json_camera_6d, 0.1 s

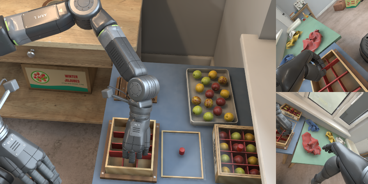R -238 184 854, -1 66 75, 89 34 -29, 96, tips 15 -12 123, 21 106 124, 4 106 125, -13 107 122, -28 104 102. L -22 185 1129, -3 60 80, 17 -79 60, 0, tips 15 -39 123, 21 -55 122, 5 -53 120, -10 -40 66, -21 -39 60. Camera 1034, 0 -66 -76
{"right": {"position": [-0.238, 0.184, 0.854], "rotation": [0.447, -0.674, 0.589, 0.894, 0.341, -0.290], "gripper": 0.096, "thumb": [0.015, -0.012, 0.123], "index": [0.021, 0.106, 0.124], "middle": [0.004, 0.106, 0.125], "ring": [-0.013, 0.107, 0.122], "little": [-0.028, 0.104, 0.102]}, "left": {"position": [-0.022, 0.185, 1.129], "rotation": [-0.985, -0.153, 0.077, 0.168, -0.785, 0.596], "gripper": 0.000, "thumb": [0.015, -0.039, 0.123], "index": [0.021, -0.055, 0.122], "middle": [0.005, -0.053, 0.120], "ring": [-0.010, -0.040, 0.066], "little": [-0.021, -0.039, 0.060]}}

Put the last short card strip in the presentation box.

{"right": {"position": [-0.238, 0.184, 0.854], "rotation": [0.447, -0.674, 0.589, 0.894, 0.340, -0.290], "gripper": 0.096, "thumb": [0.015, -0.012, 0.123], "index": [0.021, 0.106, 0.124], "middle": [0.004, 0.106, 0.125], "ring": [-0.013, 0.107, 0.122], "little": [-0.028, 0.104, 0.102]}, "left": {"position": [-0.022, 0.187, 1.131], "rotation": [-0.985, -0.153, 0.077, 0.169, -0.785, 0.596], "gripper": 0.000, "thumb": [0.016, -0.045, 0.122], "index": [0.021, -0.053, 0.122], "middle": [0.005, -0.051, 0.119], "ring": [-0.010, -0.041, 0.066], "little": [-0.021, -0.040, 0.060]}}
